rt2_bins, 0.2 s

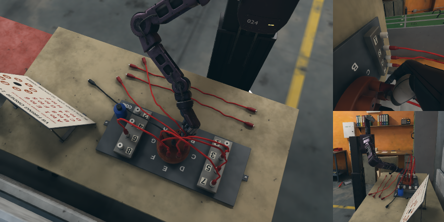R 465 -176 99, 67 -22 -71, 41 91 9, 2, tips 6 31 102, 13 53 106, 6 38 52, -9 36 47, -18 35 42. Base. Camera 854 -161 1178, -40 -10 -91, -22 98 -1

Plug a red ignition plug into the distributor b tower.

0 128 128 128 128 128 128 255 127 128 129 128 128 128 128 128 128 128 128 128 128 128 128 128 128 128
